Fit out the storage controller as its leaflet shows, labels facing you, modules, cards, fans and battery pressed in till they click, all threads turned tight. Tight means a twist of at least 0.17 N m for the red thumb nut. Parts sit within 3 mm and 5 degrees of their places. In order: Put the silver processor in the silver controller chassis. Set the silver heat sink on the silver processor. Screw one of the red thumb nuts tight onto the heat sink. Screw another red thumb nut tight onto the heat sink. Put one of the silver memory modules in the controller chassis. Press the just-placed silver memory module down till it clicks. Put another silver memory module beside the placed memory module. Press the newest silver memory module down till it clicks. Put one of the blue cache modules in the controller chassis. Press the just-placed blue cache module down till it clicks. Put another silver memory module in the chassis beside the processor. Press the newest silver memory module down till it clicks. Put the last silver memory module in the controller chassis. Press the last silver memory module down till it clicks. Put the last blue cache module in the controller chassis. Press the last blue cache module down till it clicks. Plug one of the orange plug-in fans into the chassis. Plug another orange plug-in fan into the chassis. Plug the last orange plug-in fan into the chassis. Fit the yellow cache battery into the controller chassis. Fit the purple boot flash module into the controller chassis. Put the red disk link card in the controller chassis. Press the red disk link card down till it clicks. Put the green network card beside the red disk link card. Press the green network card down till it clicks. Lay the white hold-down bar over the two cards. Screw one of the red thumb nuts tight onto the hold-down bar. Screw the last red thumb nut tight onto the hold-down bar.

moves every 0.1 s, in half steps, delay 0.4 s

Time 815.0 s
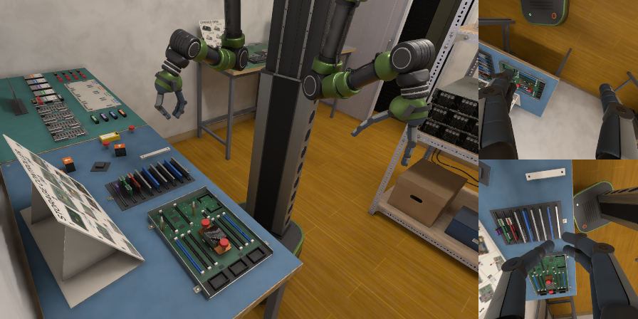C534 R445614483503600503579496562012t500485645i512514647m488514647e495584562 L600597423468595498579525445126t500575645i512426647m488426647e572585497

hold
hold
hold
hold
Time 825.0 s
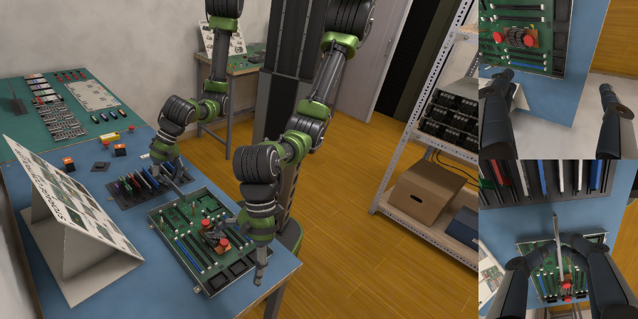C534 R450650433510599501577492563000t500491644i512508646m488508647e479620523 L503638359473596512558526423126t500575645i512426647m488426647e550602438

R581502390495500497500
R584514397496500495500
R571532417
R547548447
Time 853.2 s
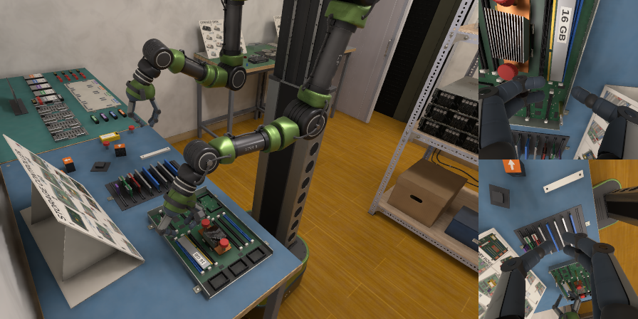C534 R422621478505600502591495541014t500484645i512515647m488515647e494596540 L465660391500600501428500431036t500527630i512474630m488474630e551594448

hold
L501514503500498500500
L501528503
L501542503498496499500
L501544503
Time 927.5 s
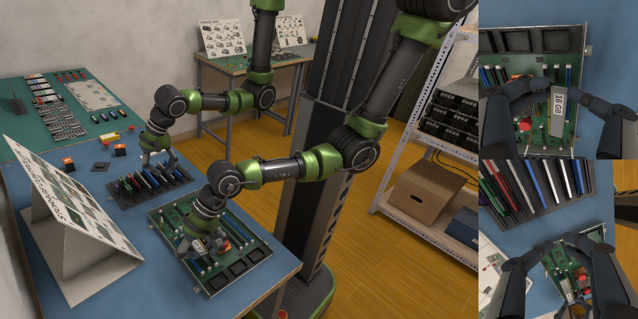C534 R443641437513599507590485540014t500484646i512515647m488515647e517596495 L481660373506600500416505447024t500520629i512480631m488480631e575595409

R534472424516498460500 L509458523490506527500
R538476420516498460500 L508462524490508527500
R541482417516498460500 L509468527488508526500
R543488416516500460500 L509472527490508524500
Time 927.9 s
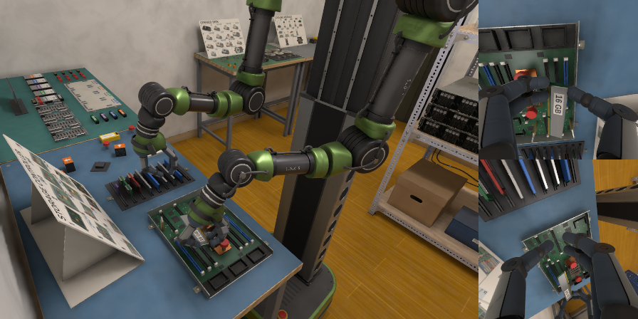C534 R447636429531594515585466540014t500484646i512515647m488515647e507596485 L482652375495600495414493449024t500520629i512480631m488480631e583596412

R542492418516500463500 L510476525491506522500
R540496421515500465500 L508480524492506521500
R540500426513498468500 L508484521493504519500
R537502434511498471500 L505490518495504516500
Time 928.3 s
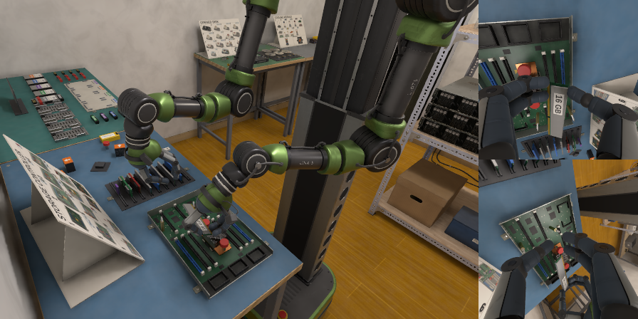C534 R453632416550583524575444536014t500484646i512515647m488515647e496592472 L482646379480597490414478454024t500520629i512480631m488480631e592596415

R533502443509500475500 L503492514
R525502457507500481500 L504494509498502506500
R519502470504500486500
R512502481503500492500
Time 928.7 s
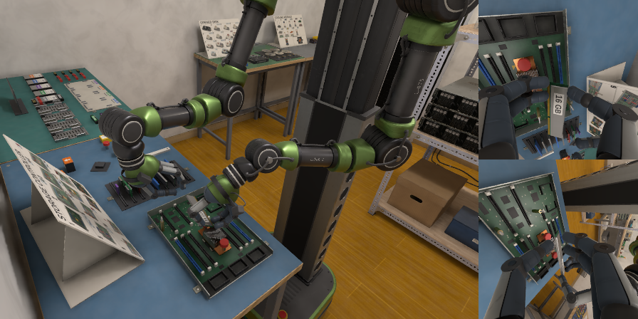C534 R460631403566568532561427531014t500484646i512515647m488515647e488585459 L483643382469594485416465458024t500520629i512480631m488480631e600596416

hold
hold
R502498501
L502500501
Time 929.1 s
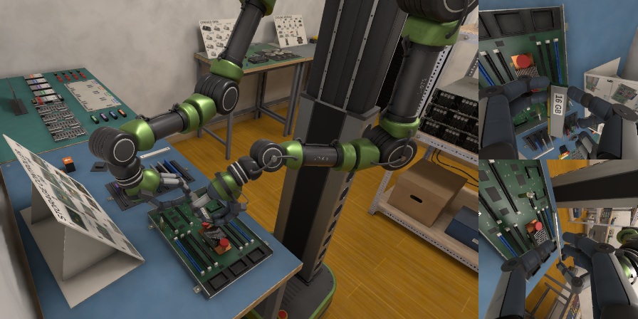C534 R465632395573558536552419527014t500484646i512515647m488515647e484580450 L483641384464592484417461460024t500520629i512480631m488480631e603596417

hold
R502500504
R507506511503496499500
R512514519503492499500
R521520523503492499500
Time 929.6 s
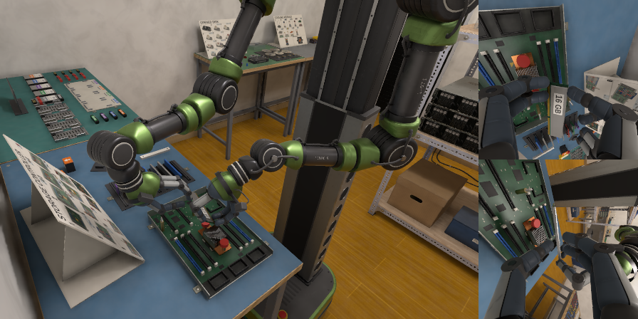C534 R466632394574557536550418527014t500484646i512515647m488515647e484579449 L484642384464592484417461460024t500520629i512480631m488480631e603596417

R527522522
R529520518
R525516513t500504500i500495500m500495500
R520510510t500505500
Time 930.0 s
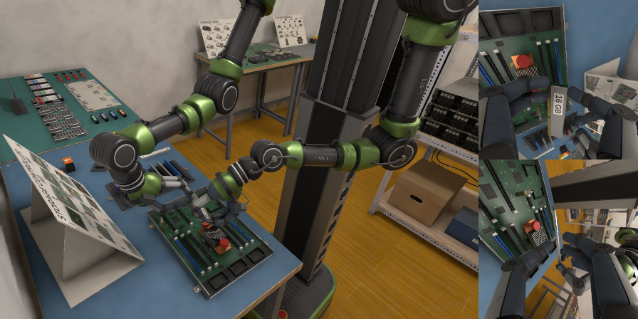C534 R467633396573556538549417527014t500484646i512515647m488515647e484579450 L483642384464592484417461460024t500520629i512480631m488480631e603596417

R512508507t500505500i500495500m500495500
R507504504t500505500i500494500m500494500
Rt500499500i500494500m500494500 Li500505497m500505497
Rt500499500i500499500m500494500
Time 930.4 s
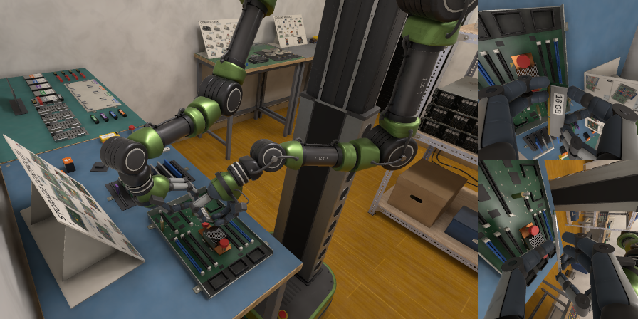C534 R471636399573556539549417527011t500486646i512513647m488513647e487582452 L484642384464592484417461460024t500520629i512480631m488480631e603596417

Rt500505498i500497498m500497498
Rt500513495i500494497m500495497
Rt500519492i500490495m500491495
Rt500517491i500488494m500489494
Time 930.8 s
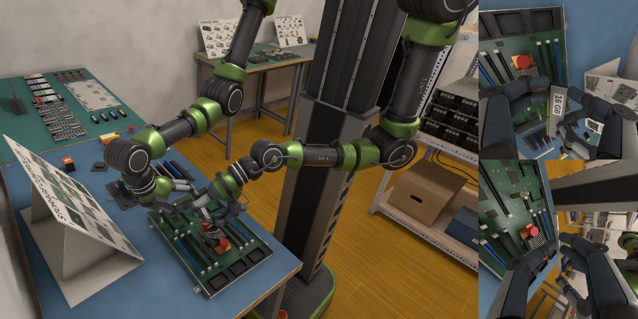C534 R471637399573556539549417527004t500488646i512508648m488508647e488583453 L484642384464592484417461460024t500520629i512480631m488479631e603596417

Rt500516492i500487494m500488494
Rt500508496i500493497m500494497
Rt500499500i500500501m500500501
Rt500498500i500502500m500502500
Rt500497500i500503500m500503500
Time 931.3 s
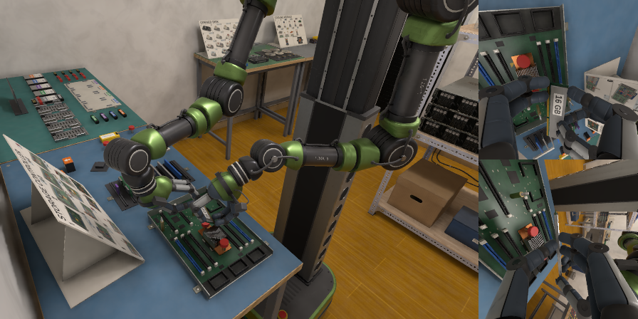C534 R472637399573556539549417527000t500491645i512509647m488508647e488583453 L484642384464592484417461460024t500521629i512480631m488480631e603596417

Rt500497500i500504500m500504500
Rt500496500i500504500m500504500
Rt500498500m500504500
Rm500502500
R502498504500502500500
R504500505501504498500
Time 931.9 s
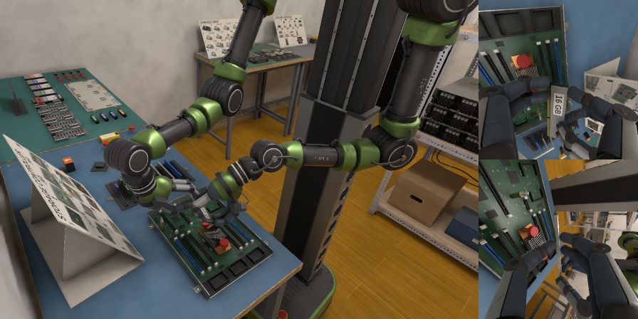C534 R472637399573556539549417527007t500487645i512511647m488511647e488583453 L483642384464592484417461460024t500521629i512480631m488480631e603596417

R504500505501506498500t500504500i500494500m500495500
hold
Rt500504501m500494500
Rt500505500i500494499m500494499
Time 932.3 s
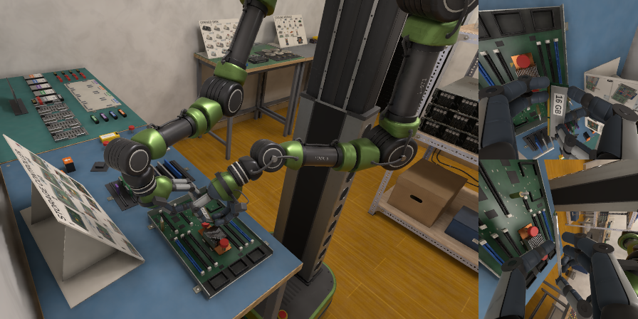C534 R472637399573556539549417527012t500485645i512514647m488514647e488583453 L483642384464592484417461460024t500521629i512480630m488480631e603596417

Rt500499500i500499500m500494500
Rt500506497i500495498m500496498
Rt500512494i500491496m500492496
Rt500518491i500487494m500489494
